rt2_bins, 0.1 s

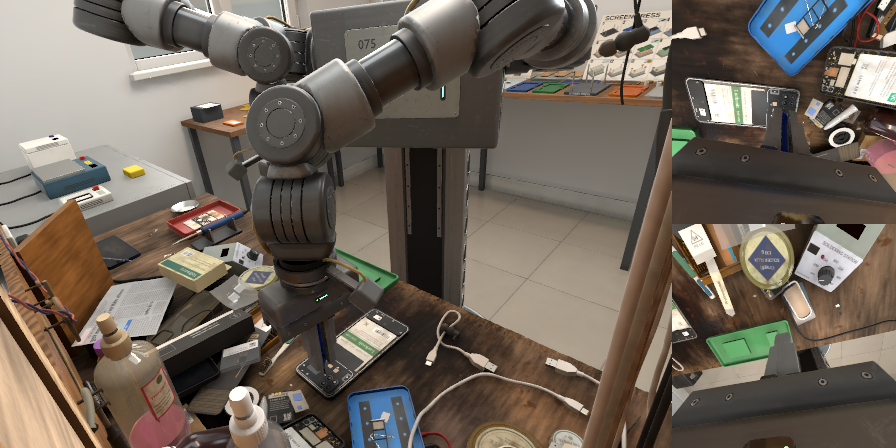R 367 -140 92, 0 0 -100, -42 -91 0, 0. L 594 2 43, 0 0 -100, 85 -52 0, 8. Base. Camera 915 199 425, -80 -38 -47, -37 92 -11

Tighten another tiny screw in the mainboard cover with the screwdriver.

0 128 128 128 128 128 128 255 128 128 129 128 127 82 255 128 128 128
